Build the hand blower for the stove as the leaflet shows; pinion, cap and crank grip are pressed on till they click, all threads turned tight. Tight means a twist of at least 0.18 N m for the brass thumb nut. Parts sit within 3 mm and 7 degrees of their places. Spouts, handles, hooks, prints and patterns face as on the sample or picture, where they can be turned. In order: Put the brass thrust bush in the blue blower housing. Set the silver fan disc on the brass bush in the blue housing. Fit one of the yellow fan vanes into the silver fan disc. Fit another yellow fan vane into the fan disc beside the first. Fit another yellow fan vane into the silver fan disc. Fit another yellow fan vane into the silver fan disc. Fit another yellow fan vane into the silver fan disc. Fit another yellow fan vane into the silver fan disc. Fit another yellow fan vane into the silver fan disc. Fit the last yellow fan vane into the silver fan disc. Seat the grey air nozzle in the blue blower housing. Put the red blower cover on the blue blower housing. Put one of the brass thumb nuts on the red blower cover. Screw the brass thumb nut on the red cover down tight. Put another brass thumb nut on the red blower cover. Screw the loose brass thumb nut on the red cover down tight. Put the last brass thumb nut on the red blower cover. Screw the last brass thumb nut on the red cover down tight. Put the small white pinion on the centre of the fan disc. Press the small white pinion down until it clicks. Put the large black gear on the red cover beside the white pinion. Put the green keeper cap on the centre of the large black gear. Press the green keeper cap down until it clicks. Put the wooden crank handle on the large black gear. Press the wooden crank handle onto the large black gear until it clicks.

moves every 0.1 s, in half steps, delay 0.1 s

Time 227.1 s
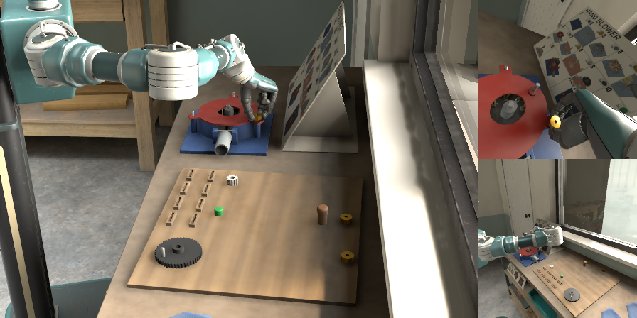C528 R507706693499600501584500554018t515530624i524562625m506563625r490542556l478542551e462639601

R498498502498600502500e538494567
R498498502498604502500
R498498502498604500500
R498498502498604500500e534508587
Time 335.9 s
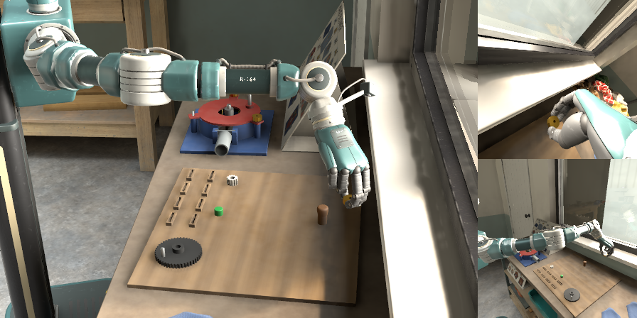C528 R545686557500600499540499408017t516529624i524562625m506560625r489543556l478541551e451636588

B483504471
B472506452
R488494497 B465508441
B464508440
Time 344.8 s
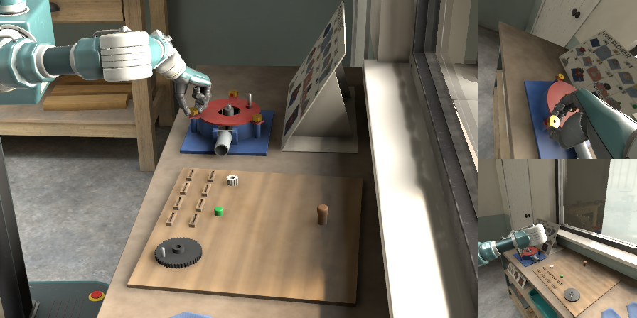C528 R466705704502600501580498560017t516530624i523563625m506560625r489543556l478541551e439632609

R498502504496572502500
R498500502498584502500
R498500502498590500500e526504582
R498502502498592500500
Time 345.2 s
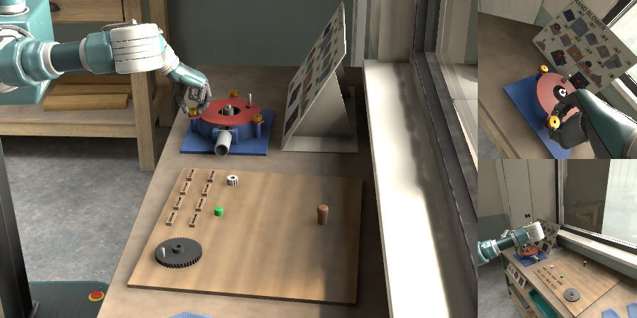C528 R466705704501600499599500513017t515529624i523562625m506560625r489543556l478541551e444632619

R498500502498594500500
R498500502498594500500e516516581
R498500502498592500500
R498502502498592502500e507508573
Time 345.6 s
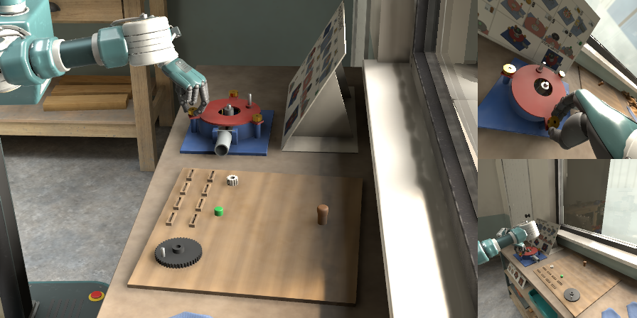C528 R466705704500600499587499451017t515529624i523562625m506560625r489543556l478541551e448635636

R498502502498592502500e497476574
R498500502498590500500t501512497i500494498m500495498e493468568
R498500504498574500500t500504499i500498499m500498499e499506542
R498500502500556500500t500499500i500501500m500501500
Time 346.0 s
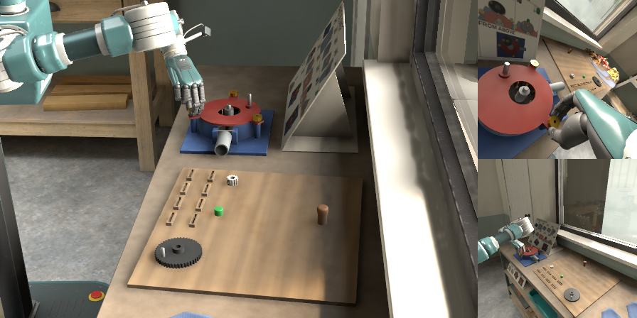C528 R465705704499600499541499409017t514529624i524562625m506560625r489543556l478541551e448632650

R498500502500530500500i499501500
R498500502t501498500i499502500m500501500
Rt501498500i500503500m500502500
Rt501494500i500506500m500507500r500499501l500499501
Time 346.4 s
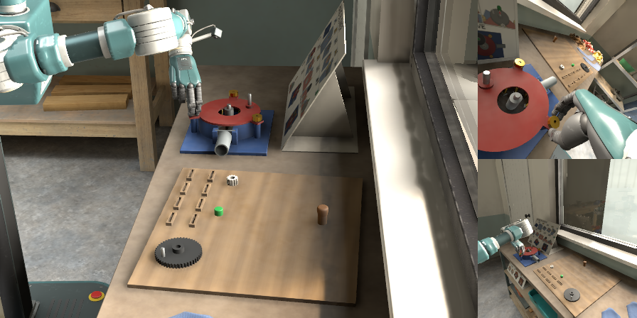C528 R465705704499600499524499403022t514527624i523564625m506563626r489543556l478541551e448635653

Rt501496500m500510499r501497503l500500503
Ri501504500m500507499r500498506l501499503
Rm500502500r500499504l501499506
Rr500500503
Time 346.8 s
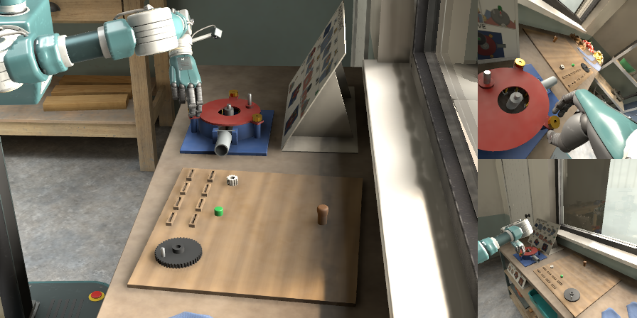C528 R465706704499600499524499403033t515523624i523570625m506572625r490540560l478541554e448635653

Rr500500502l500500503
Rr500500502l500500502
Rr500500502
Rr500500502
R498500502500480500500r500500502l501499501
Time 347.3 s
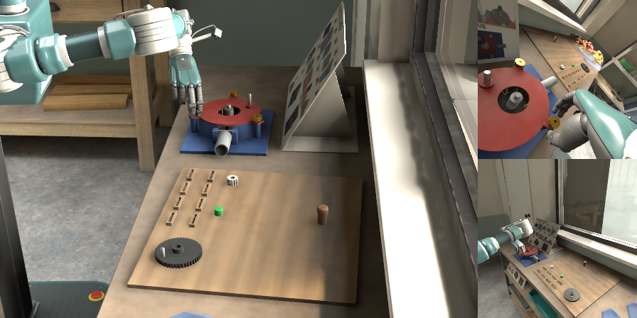C528 R465705704499600499524499403033t515522624i524570625m506571625r490540564l478540559e448635653

R500500502502450498500r500500502e493462487
R498500502502420496500
R498498500502398496500
R498500500502386498500
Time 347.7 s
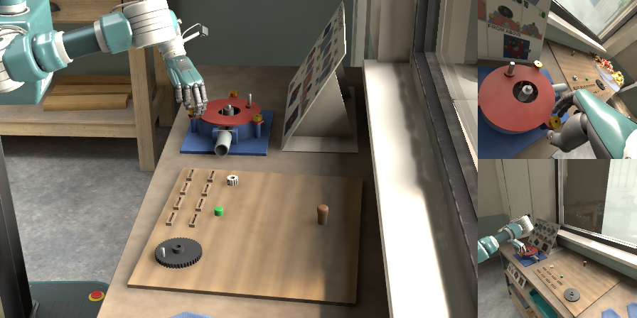C528 R465706705501600499560499420033t515522624i524570625m506571625r490540566l479539560e447629650

R498498500500384500500
R496498500500384500500
R498498500502384500500e477490392
R498500500502384500500
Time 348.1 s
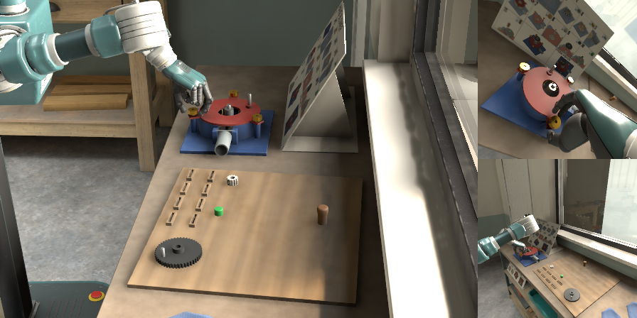C528 R465706704501600500599499490033t515522624i524570625m506571625r490540566l479539560e445626633

R498500500502384498500e467498397
R498500500502394498500
R500498500502412500500
R500500502502424502500e480478473
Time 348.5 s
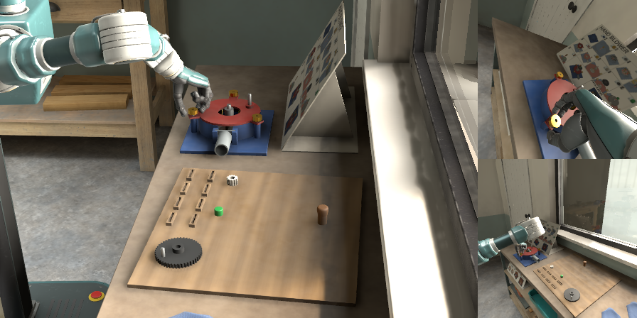C528 R465706704501600500578499562033t515522624i524570625m506571625r490540566l479539560e439625614

R500500502502432500500
R502498502502440498500
R502498502502446498500e501526482
R502498502502446500500e508574468
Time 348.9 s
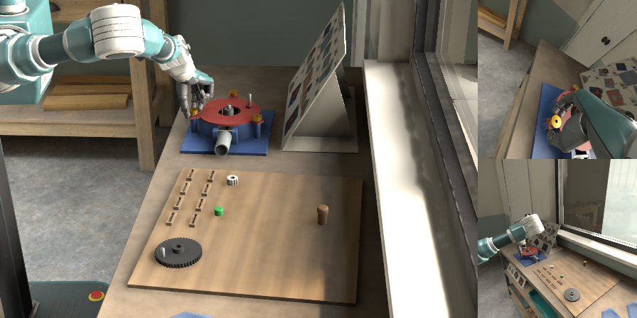C528 R465706704501600501542499591033t515522624i524570625m506571625r490540566l479539560e436620611

R500500500500444500500e512604467
R498502500500436500500
R498500502500426498500
R498500504500416498500
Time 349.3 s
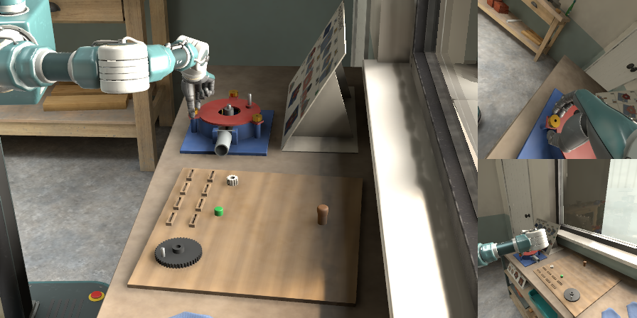C528 R466706704500600501502499600033t515522624i524570625m506571625r490540566l479539560e438637606

R498500504500402500500
R498500502500390500500e535542575
R498500502502384500500e538520595
R498498504502382498500
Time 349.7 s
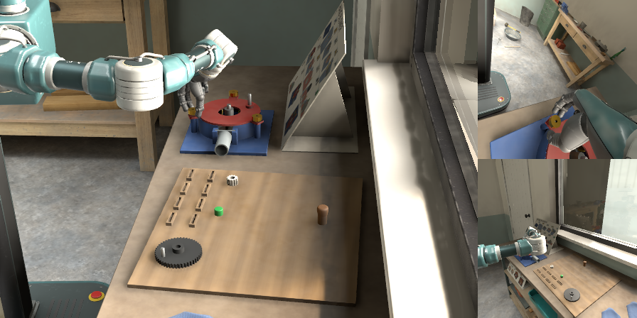C528 R466706704499600501437499578033t515522624i524571625m506571625r490540566l479539560e444650615

R498500502500382498500e527504610
R498500502498388498500t500502500i500498500m500497500
R500500502498408498500t500504500i500496500m500495500
R500500502498432498500m500495500e506494563
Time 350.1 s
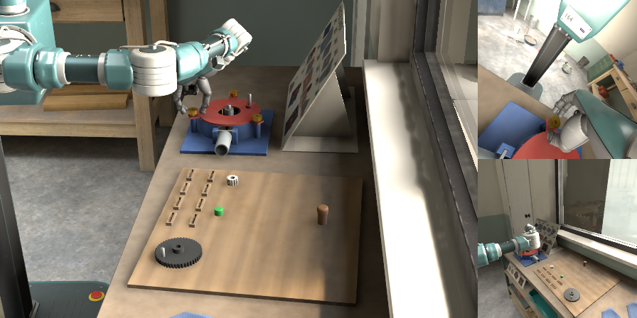C528 R465706704498600501400498509031t515523624i524569625m506569625r490540566l479539560e449651635

R500500500498464498500t500504500i500496500m500495500
Ri500496500m500495500
Rt500503501m500495500
Rt500503501i500496501m500499500
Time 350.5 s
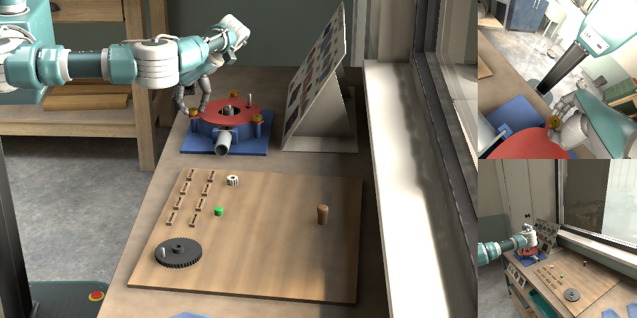C528 R465706704498600500401498487022t515527624i524564625m506563626r490540566l479539560e450650643

R500500500498506498500t500499500i500496500
R498500500498532498500i500497500m500500499
R498500500500562496500t501509498i499497499m500494498r500500499l500500499e498502448
R498500500500586498500t501516496i498494498m500492497r500500497l500500497
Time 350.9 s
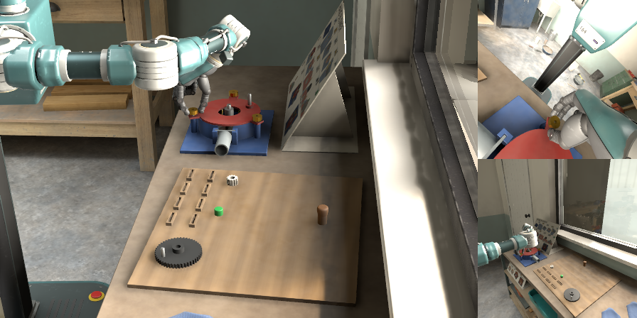C528 R465706704499600499400499501021t515527624i524562626m506564626r490540566l479539560e450650641

R500500500500600498500t502520494i498492497m500489496l501500497e486498411
R500500500500608500500t502518495r500500497
R498498500500610500500t502517495m499489496r500500497l501501497
R498498502500608500500
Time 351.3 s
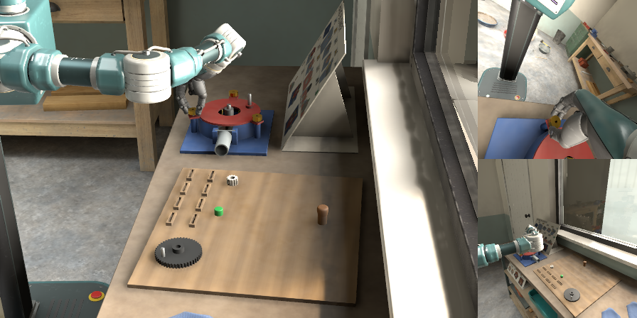C528 R465706704500600499424501565017t515531624i524562625m507564626r490540563l479539557e447650624

R500500502500606500500r500500497l500500498e467464422
R500498502500600500500r500501497l500500498
R498498502500594500500e473424460
R498498502500582500500t501516495r500501498l500501498
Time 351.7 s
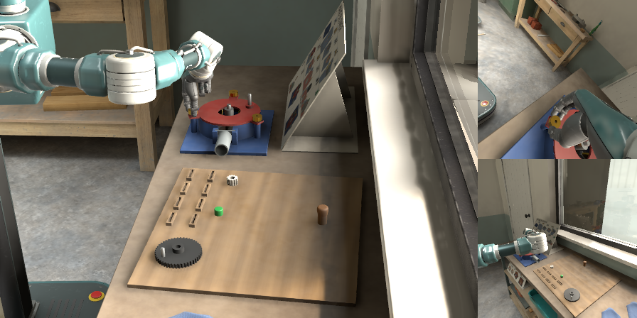C528 R465706704500600499485501599017t515531624i524562625m506563626r490540559l479540554e441644609

R498498502500568500500e484416501
R500498502500560500500
R498498502500558500500r500501499l500501499e491438519
R498500502500558500500e498484506
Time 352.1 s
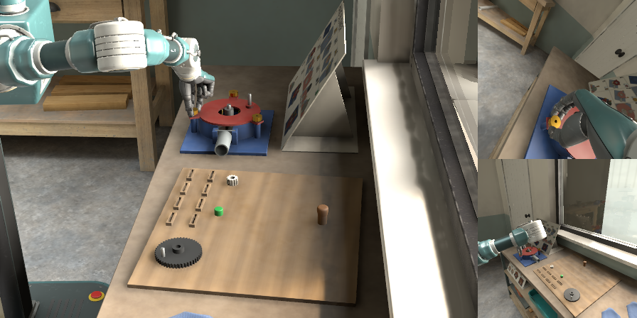C528 R465706704500600499533501595017t515531624i524562625m506563626r490541558l479540552e437627608

R498500502500560500500e506532494
R498498502498564500500r499501499l500501499e513562487
R498498502498574500500e518558503
R500498502498588500500
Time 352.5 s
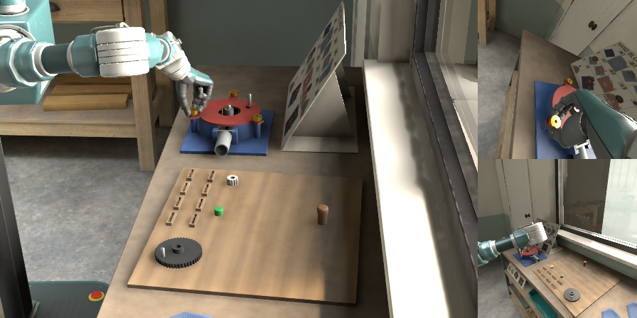C528 R465706704500600499569501572017t515531624i524562625m506563626r490542556l478542551e438630608

R500498502500598500500
R500498502500604500500e532506582
R500498502498608500500
R500498502498608500500e527504600
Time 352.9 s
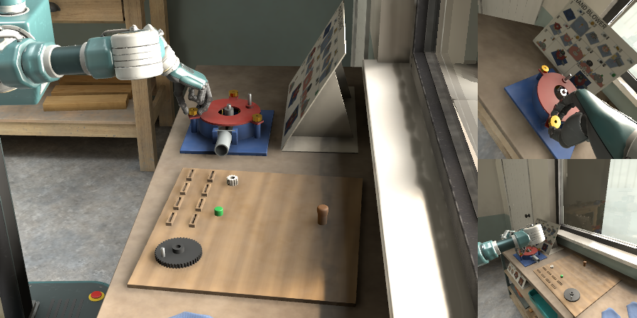C528 R466706704500600501599500512017t515530624i524562625m506563626r490542556l478542551e444635618

R498500502498608502500e519498600
R498498502498608502500
R498500502498608502500e508496589
R498500502498608502500e500480584
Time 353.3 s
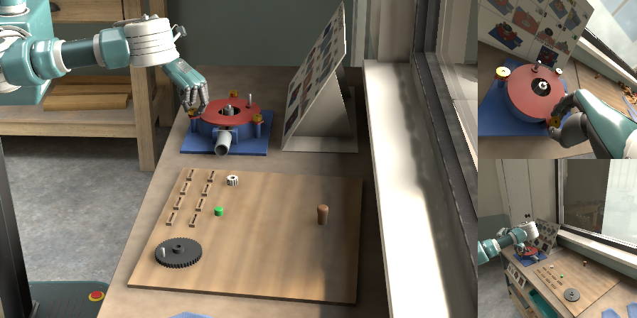C528 R466706704500600501580501440017t515530624i524561625m506563626r490542556l478542551e448636638

R498498502498598500500t501510498i499497499m500494498e495470572
R498498502498578500500t500501500i500499500m500499500
R498498502500552500500t500499500i500501500m500501500
R498500500500526502500t500498500i500501500m500501500
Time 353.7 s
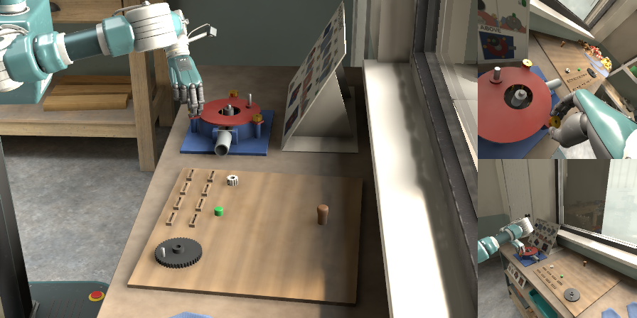C528 R466706704501600500530500405019t514529625i524562625m506564626r490542556l478542551e448632651

Rt501498500i500502500m500501500
Rt501497500i500502500m500502500
R498500502t500494500i500507500m500506499r500498502l500499501
Rt500496500i500507500r500498506l501498505
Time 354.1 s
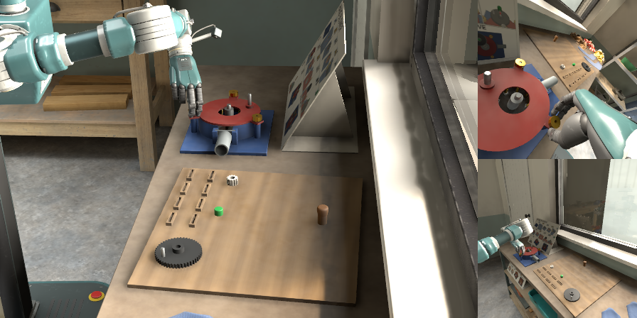C528 R466706704500600500524500403025t515526625i524565625m506566626r490542556l478542551e448634653

Ri500505500l500499503
Rl501498505
Rr500500502l501499504
Rr500500502
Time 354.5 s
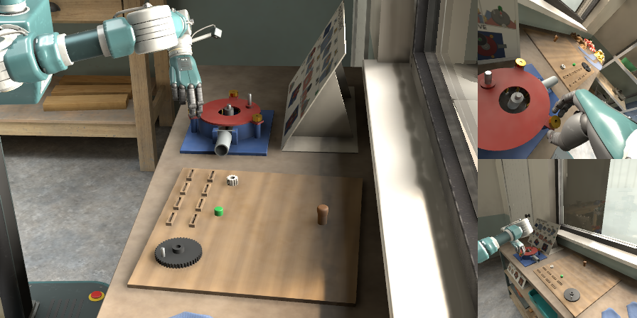C528 R466706704500600500524500403033t515523625i524571625m506571625r490540562l478540556e448634653

Rr500500502
Rr500500502l500500502
Rr500500502
R498498500500492500500
R498498502500466498500e496480494
R498500502498434498500e491456487
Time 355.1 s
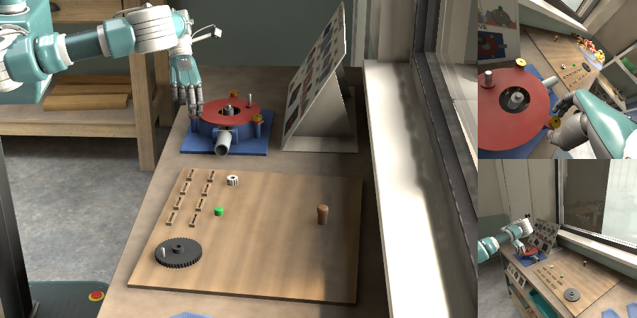C528 R466706704500600500525500403033t515523625i524571625m506571625r490540565l478539560e448634652

R496500500498406498500
R496500500500392498500
R498498498502386500500
R498498500502384500500
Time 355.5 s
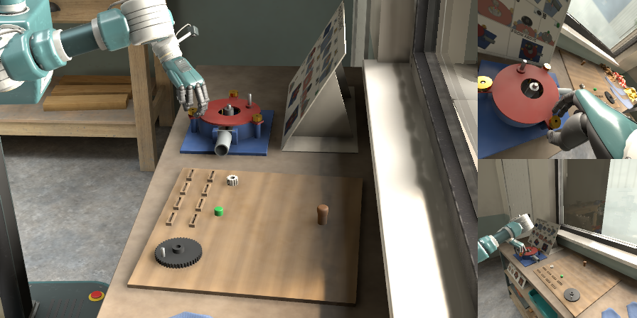C528 R466706705501600499575499434033t515523625i524571625m506571625r490540566l478539560e447626646

R498498500500384500500e481486396
R498500500500384498500
R498498500502384498500e469498394
R498500500502388500500
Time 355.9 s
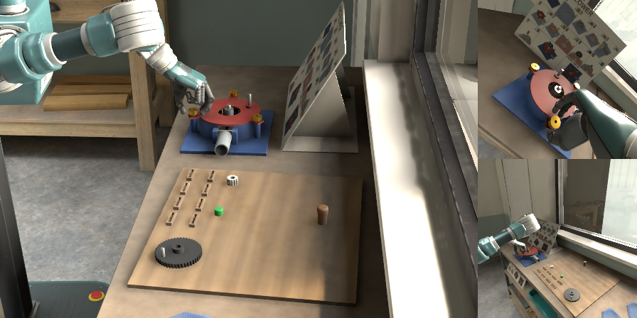C528 R466706704501600500599499510033t515523625i524571625m506571625r490540566l478539560e443624626

R498500500502402500500e470490434
R500500502502418500500
R500498502502428502500
R502498502502436500500
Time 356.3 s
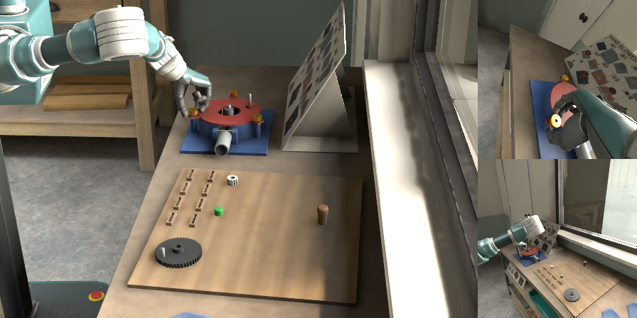C528 R465706704501600500569500572033t515523625i524571625m506571625r490540566l478539560e437622612

R504498502502444498500
R502500502502448498500e506546476
R500500502502450500500e511590459
R498502500500444500500e515618463
